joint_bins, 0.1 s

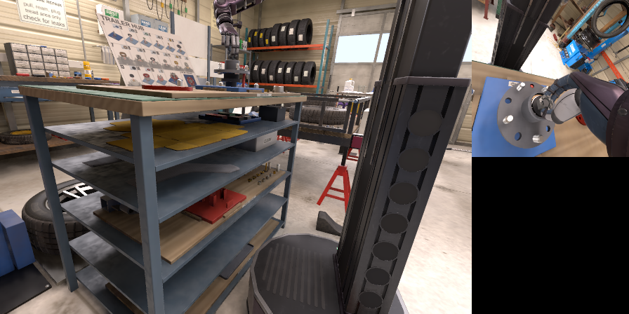R joints 84 43 -113 80 130 -69 -108, 441 -167 1003, 0 -1 -100, -64 77 0, 20, tips 11 24 104, 21 57 105, 5 55 104, -8 34 52, -17 34 47. Torso joints 830. Base. Camera 131 707 891, 28 -91 -30, -95 -31 5

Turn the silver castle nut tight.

138 139 116 147 126 161 165 15 129 127 128 128 129 128 128 129 128 128 128 127 128 128 127 124 128 128 128
